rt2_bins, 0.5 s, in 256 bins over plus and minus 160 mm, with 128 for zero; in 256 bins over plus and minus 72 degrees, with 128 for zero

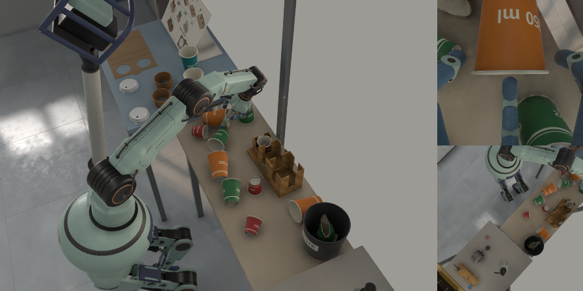R 413 410 38, -38 10 -92, 67 71 -20, 75, tips 0 -65 147, 57 33 146, 5 -3 135. Base. Camera 249 -868 1437, 5 63 -77, 99 -15 -6

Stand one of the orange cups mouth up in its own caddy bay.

0 128 128 127 128 128 128 155 128 140 128 118 122 128 128 128 128 128 128 128
